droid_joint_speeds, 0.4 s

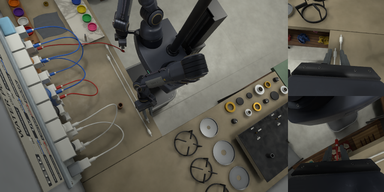R joints 1 20 7 142 -37 32 -114, 245 -179 877, -11 5 -99, 42 91 0, 26. L joints -23 26 -14 128 -64 62 149, 341 304 941, 0 64 -77, 100 0 0, 26. Torso joints 521. Base. Camera 661 384 2087, -29 -16 -94, -86 48 18

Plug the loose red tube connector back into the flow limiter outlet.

[-0.39, 0.25, -0.41, 0.14, -0.72, -0.43, 0.75, 0.76, 0.00, 0.00, 0.00, 0.00, 0.00, 0.00, 0.00, 0.76, 0.000, 0.000, 0.000, 0.000]
